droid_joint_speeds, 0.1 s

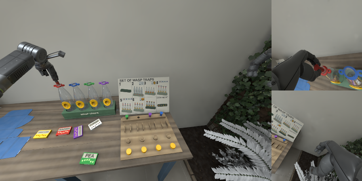R joints 125 79 -78 102 89 -101 26, 378 -440 481, 0 0 -100, 100 -8 0, 52, tips 15 13 124, 24 80 125, 7 80 125, -10 40 66, -21 39 59. L joints 97 51 -79 56 57 -77 42, 620 518 335, 1 4 -100, -79 -61 -3, 9, tips 16 -35 124, 23 -59 125, 6 -59 125, -10 -42 58, -21 -41 52. Torso joints 356. Base. Head 0 36. Camera 83 0 643, 81 0 -59, 0 -100 0

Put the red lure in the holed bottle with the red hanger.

[0.00, 0.00, 0.00, 0.00, 0.00, 0.00, 0.00, 0.46, 0.000, 0.000, 0.000, 0.000, 0.000, 0.000, 0.000, 0.000, 0.000, 0.000, 0.000, 0.000, 0.000, 0.000, 0.000, -0.05, 0.02, 0.00, 0.03, -0.01, 0.04, 0.03, 1.00, 0.000, 0.010, 0.000, 0.000, 0.000, 0.000, 0.000, 0.000, 0.000, 0.000, 0.000, 0.000, 0.000, 0.000, 0.000, 0.000, 0.000, 0.000, 0.00, 0.00, 0.00]
